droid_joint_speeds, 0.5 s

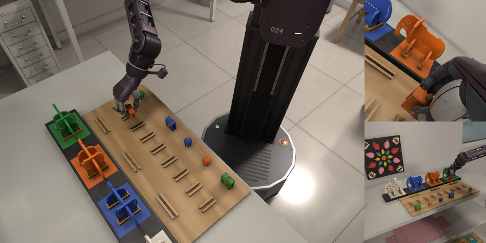R joints 102 89 -119 119 43 -59 84, 432 -399 891, 8 7 -99, 82 -57 3, 14, tips 13 26 104, 19 54 105, 5 52 105, -8 34 50, -18 33 45. Torso joints 634. Base. Camera 909 -85 1536, -59 -19 -79, -29 96 -1

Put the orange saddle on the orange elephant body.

[-0.01, -0.58, 0.19, -1.03, 0.62, 0.18, -0.61, 1.00, -0.001, -0.002, -0.001, 0.001, -0.002, -0.001, 0.000, 0.000, 0.000, 0.000, 0.002, -0.005, -0.001, 0.003, -0.004, 0.000, 0.000, 0.000, 0.000]
